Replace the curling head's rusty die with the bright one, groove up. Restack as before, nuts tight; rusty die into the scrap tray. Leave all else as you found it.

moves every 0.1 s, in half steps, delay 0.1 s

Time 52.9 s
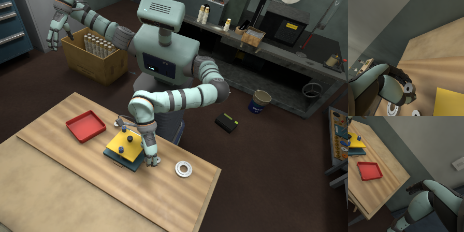C548 R404620438500600500464500407081t513490603i518589604m503590605e383613517 L503664335500600500456500590021t512478604i520445605m506443605e564619388

L523570493502516500500t501492499
L510550498
L504528501t501493498
L501512504t501492498
hold
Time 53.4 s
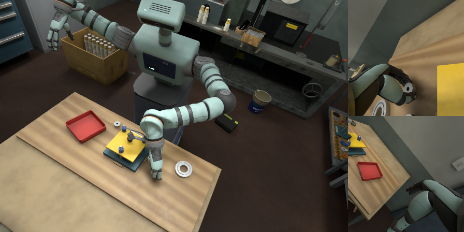C548 R404620438500600500464500407081t513490603i518589604m503590605e383613517 L507678334501600500465500594020t512477605i520445605m506443605e568626387

L502498501500500502500
L502498501t500492498i499505499m499505498
Lt501490497m499506498
Lt500492498i500504499m500505498
Lt500497500i500501500m500501500
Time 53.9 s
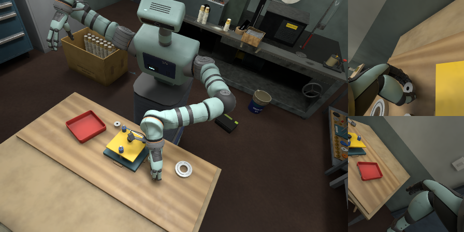C548 R404620438500600500464500407081t513490603i518589604m503590605e383613517 L507678334500600501465499594020t513476604i520445605m505443605e568626387

Lt500501500i500499500m501499500
Lt500501500i500498500m500498500
Lt500502500i500497500m500498500
Lt500502500i500497500m500497500
Lt500502500
Lt500503500m500499500
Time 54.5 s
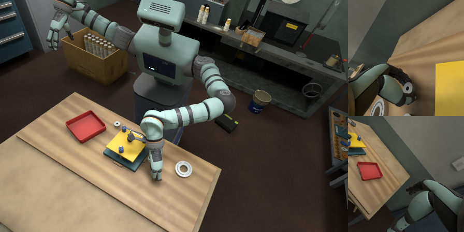C548 R404620438500600500464500407081t513490603i518589604m503590605e383613517 L507678334500600501465499594027t512480605i520441605m505439605e568626387

L500492502i500499500
L501468504498504500500
L501438506498510500500
L497418515500526500500
L492408527500542500500
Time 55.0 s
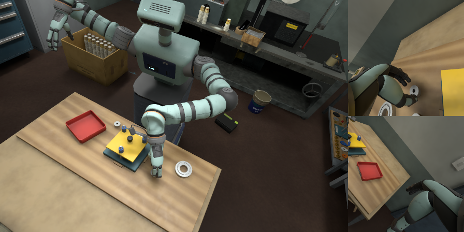C548 R404620438500600500464500407081t513490603i518589604m503590605e383613517 L507670334500600500471500596029t512482605i520440605m505439605e569623388

L485410541500550500500
L479414550500550500500
L475422559502552500500
L473434568502556500500
L470450573500564500500
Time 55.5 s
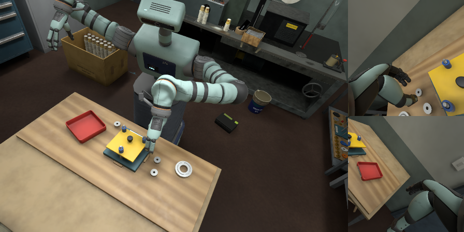C548 R404620438500600500464500407081t513490603i518589604m503590605e383613517 L500646349500600500524500597029t512482605i520440605m505439605e578615392

L473472568500568500500
L482516545502556501500
L493556522502540501500
L498574509502522500500
L501574504
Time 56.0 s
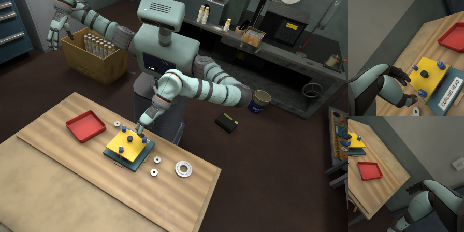C548 R404620438500600500464500407081t513490603i518589604m503590605e383613517 L496650360500600499563500578029t512482605i520440605m505439605e583621391

L501556504
L502532501
L502514501
hold
hold
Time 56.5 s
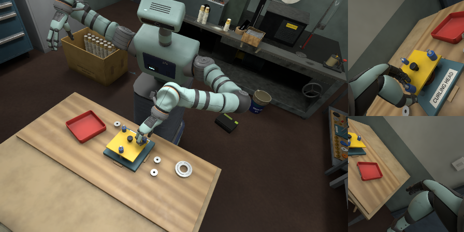C548 R404620438500600500464500407081t513490603i518589604m503590605e383613517 L496662360500600500564500577029t512482605i520440605m505439605e584627390

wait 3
L500496502
hold
hold
Lt500496500i500502500m500502500
Lt500494500i500508500m500508500
Li500510500m500510500
Lt500495500i500505500m500504500
Lt500496500i500504500m500504500
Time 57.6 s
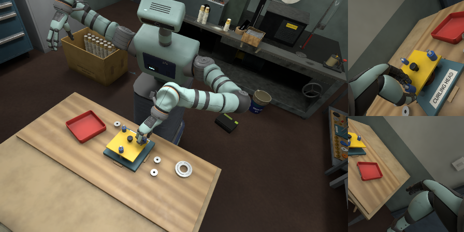C548 R404620438500600500464500407081t513490603i518589604m503590605e383613517 L496661360500600500564500577018t512477605i520446605m505446605e584627390

Lt500496500i499500500m500499500
Lt501497499i499503499m500502499
Lt501494498i499504499m500504499
L502492501t501492497i499506498m500506498
L502466501
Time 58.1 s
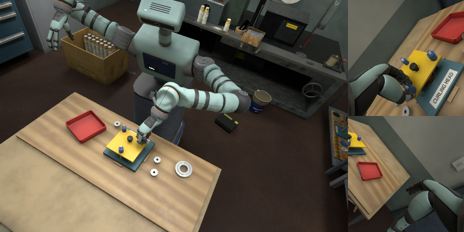C548 R404620438500600500464500407081t513490603i518589604m503590605e383613517 L496661360500600500564500577012t513473604i520448605m506448605e584627390

L502436501t500491497i499507498m499506498
L505414503
L513410503
L538450503m500504498
L563500504
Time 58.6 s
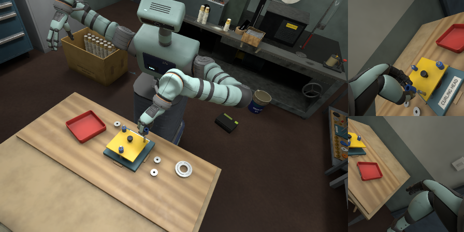C548 R404620438500600500464500407081t513490603i518589604m503590605e383613517 L497645360500600500564500577010t512473604i520450605m505449605e583620392

L566544503
L558574503t501493498i499504499m500504499
L544588502
L531590503t501494499i499503499m500503499
L519586504
